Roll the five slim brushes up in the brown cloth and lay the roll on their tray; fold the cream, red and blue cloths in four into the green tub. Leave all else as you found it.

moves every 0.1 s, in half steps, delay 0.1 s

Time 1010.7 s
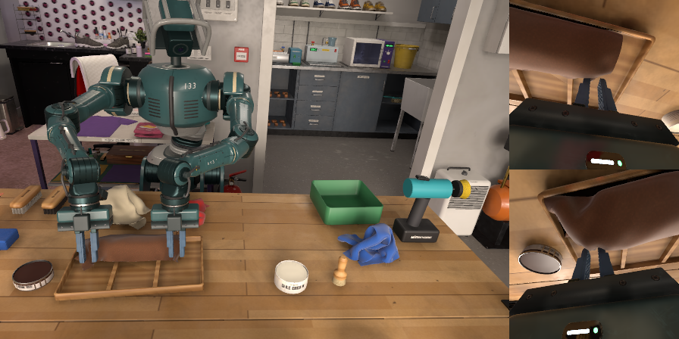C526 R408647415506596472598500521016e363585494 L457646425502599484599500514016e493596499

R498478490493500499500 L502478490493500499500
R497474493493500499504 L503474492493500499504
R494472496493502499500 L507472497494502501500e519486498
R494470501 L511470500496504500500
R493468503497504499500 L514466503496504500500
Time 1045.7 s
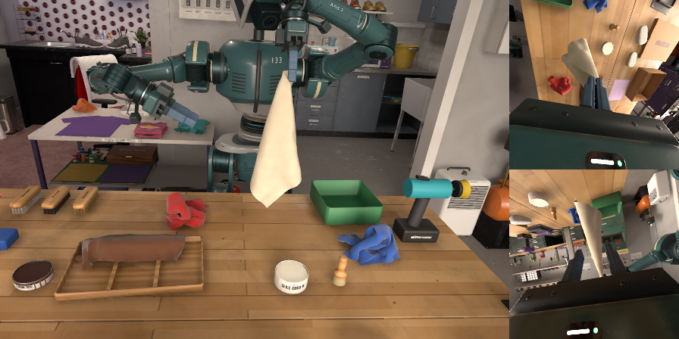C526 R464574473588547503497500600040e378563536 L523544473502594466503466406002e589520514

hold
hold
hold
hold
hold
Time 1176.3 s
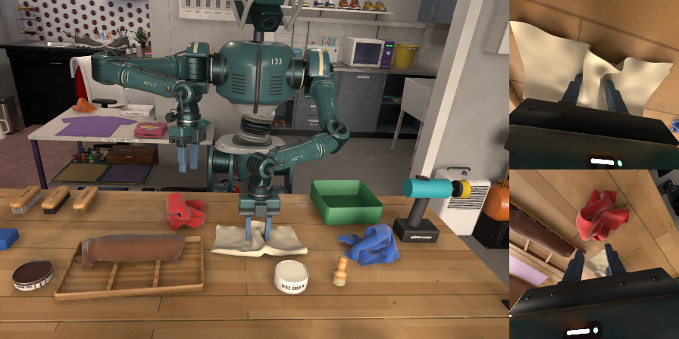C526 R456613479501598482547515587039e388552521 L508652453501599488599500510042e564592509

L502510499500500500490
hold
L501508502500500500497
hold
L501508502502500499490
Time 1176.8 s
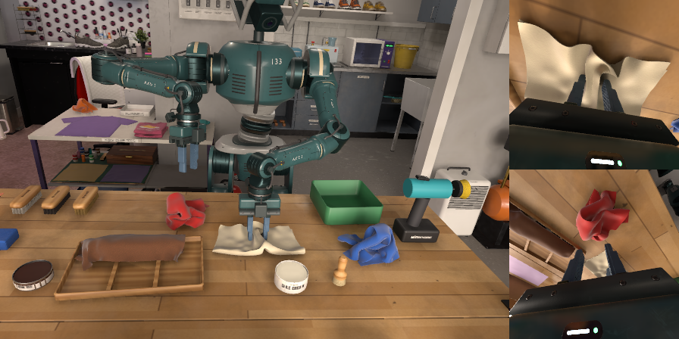C526 R456613479501598482547515587039e388552521 L508652453501599487599500510031e564592509

L501510502
hold
hold
L503508501500500500490
hold
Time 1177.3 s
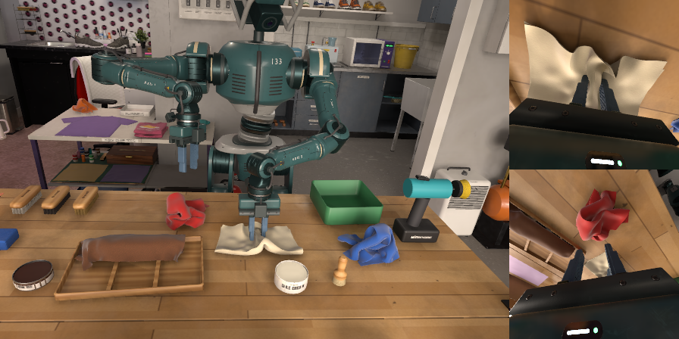C526 R456613479501598482547515587039e388552521 L508652453501599488599500510017e564592509

L502508499500498500497
hold
L500510500500500500494
L501510502500500500494
hold
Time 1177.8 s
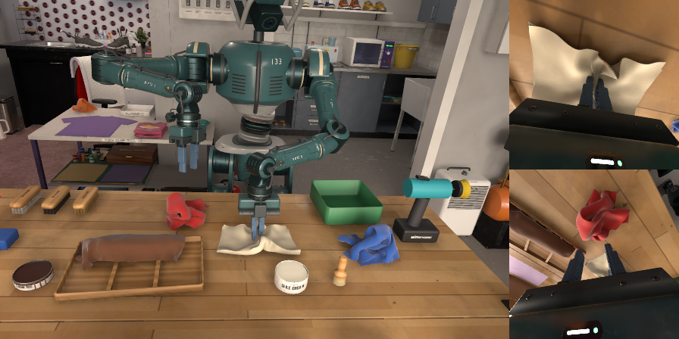C526 R456613479501598482547515587039e388552521 L508652453501599487599500511006e564592509

L504508500
L504510500502500499500
hold
hold
L503508501
hold
hold
L504510500
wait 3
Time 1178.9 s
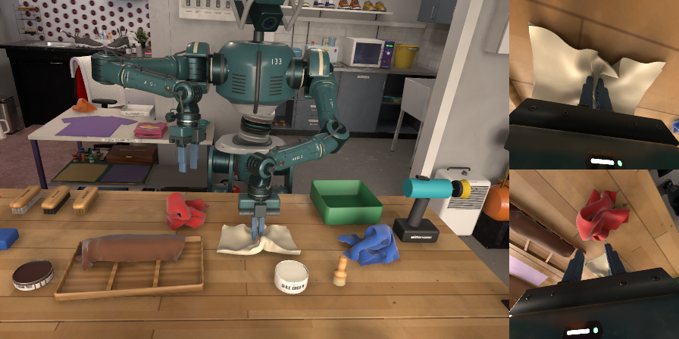C526 R456613479501598482547515587039e388552521 L508652453501599488599500511006e564592509

hold
L504508500
hold
hold
L504510500
hold
hold
hold
hold
hold
L504508500
hold
hold
L504510500
hold
hold
hold
hold
hold
L504508500
hold
hold
L504510500
hold
hold
hold
hold
hold
L504508500
hold
L504510500
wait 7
L503494501500500500500
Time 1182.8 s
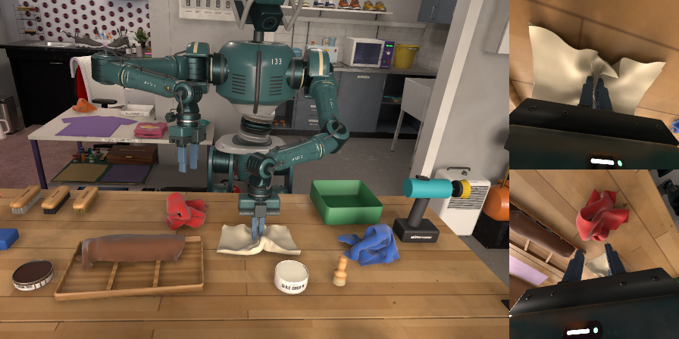C526 R456613479501598482547515587039e388552521 L508652453501599488599500511006e564592509

L505488502
L503478501
L501468502
L501462502
L501462502
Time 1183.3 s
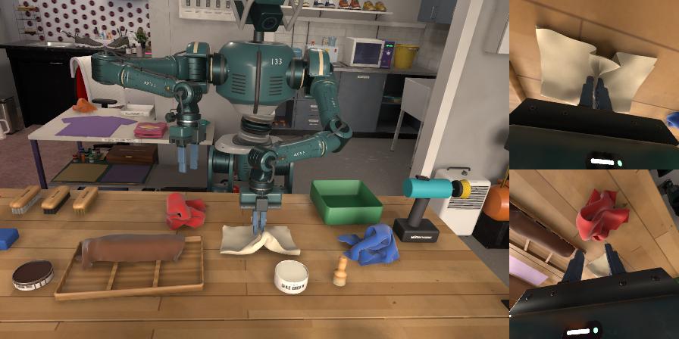C526 R456613479501598482547515587039e388552521 L509646453501599488599500511006e566591508

L503460503
L503458503
L502458504
L502460504
L502462504
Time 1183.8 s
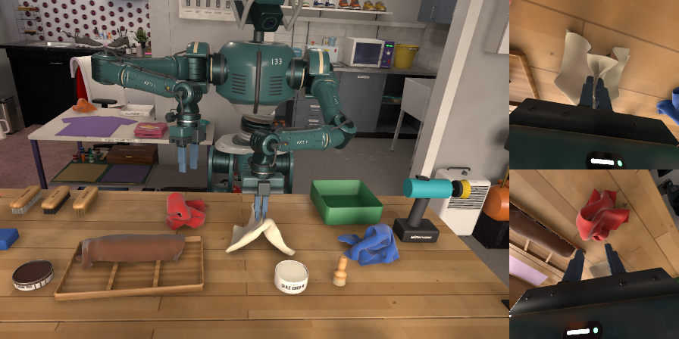C526 R456613479501598482547515587039e388552521 L509635454501599488599501511006e568587507

L503460503
L503458503502500499500
L504460505
L502460505e506478493
L504460505502500499500e506476493
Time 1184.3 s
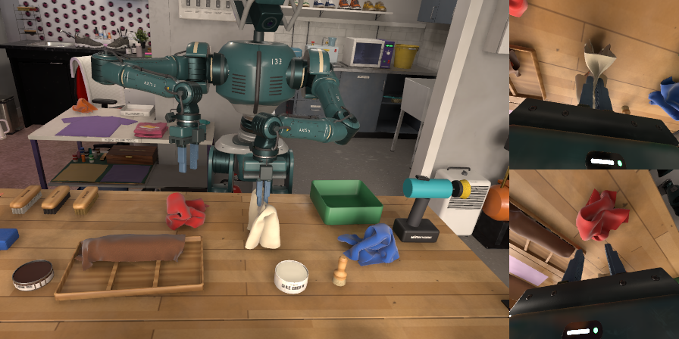C526 R456613479501598482547515587039e388552521 L510625455501599488599500510006e569583505

L505462507
L506464508
L511466515503500501500
L518466521e525480498
L527466527502498499500e543466499
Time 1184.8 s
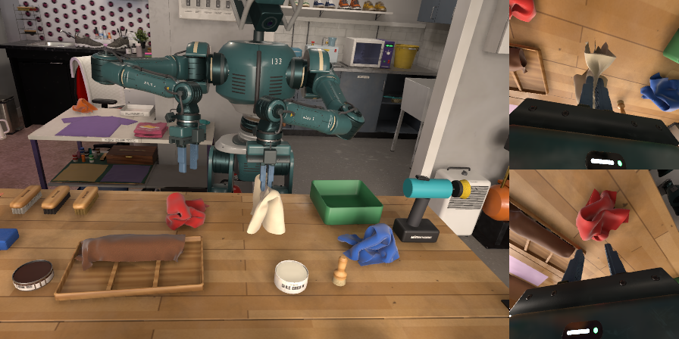C526 R456613479501598483547515587039e388551521 L512614458501600490599500510006e571578504

L537466534e555456502
L542468541503498501500e562454508
L545470543504498500500e562456512
L544474542e557460514
L541476539e548470516
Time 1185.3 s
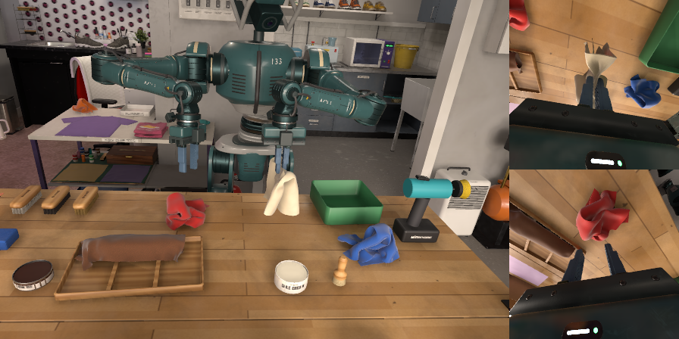C526 R456613479501598482547515587039e388552521 L522605467501600491599500512006e586567505

L533480531503500501500e540478515
L526484524e532476514
R500500500 L513492514e516478506
L502498505502498499500
hold
